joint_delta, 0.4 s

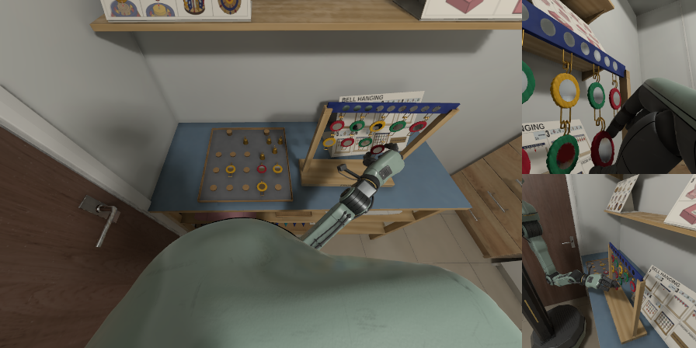R joints 71 7 114 14 -28 24, 361 -591 1037, 68 -59 -43, -18 -71 68, 28, tips 19 23 148, 20 86 150, 8 54 76, -14 52 67. Torso joints 583. Base. Camera 96 -23 1550, 51 -18 -84, -33 -94 0

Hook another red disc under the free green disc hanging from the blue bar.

R516546416593571455485t501512498i501489498m500499501r500500500 B500500500
